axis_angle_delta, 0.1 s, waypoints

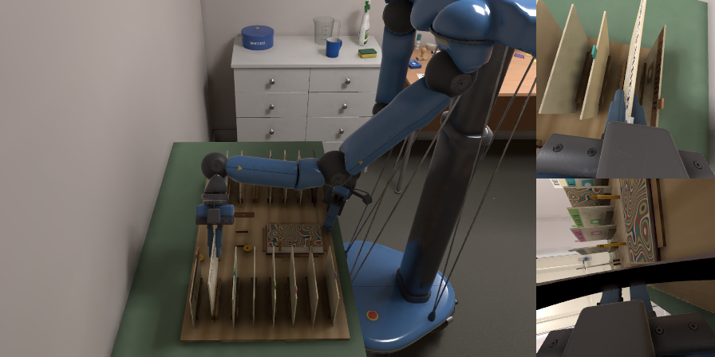R 322 205 49, 42 87 -26, 4 -31 -95, 15. L 649 395 141, 1 64 -76, 100 0 1, 7. Base. Camera 525 1143 973, -1 -79 -62, -100 2 0

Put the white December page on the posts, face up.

right position: -1.7 -1.9 3.6; rotation: -0.64 -0.25 0.73 9.9; gripper: 2.6
left position: -0.1 -0.5 0.8; rotation: -0.86 -0.19 -0.47 0.1; gripper: 0.0
base: 0.0 0.0 0.0
